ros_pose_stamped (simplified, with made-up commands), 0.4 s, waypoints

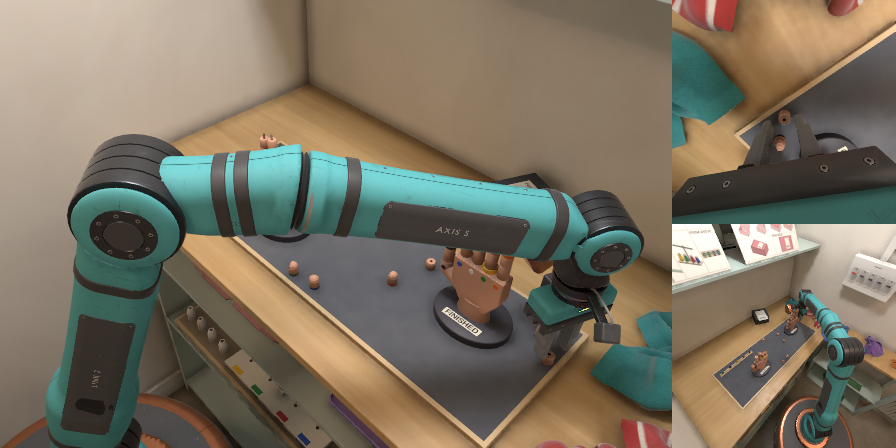R 745 -297 902, 0 0 -100, -100 10 0, 31. Camera 224 -632 1604, 33 68 -66, 90 -44 0
pose: {position: {x: 0.7452, y: -0.2975, z: 0.9020}, orientation: {x: -0.673, y: 0.740, z: 0.000, w: 0.001}}
gripper: {position: 0.0309}

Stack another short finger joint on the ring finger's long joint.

pose: {position: {x: 0.7448, y: -0.2968, z: 0.8815}, orientation: {x: -0.673, y: 0.740, z: 0.001, w: 0.001}}
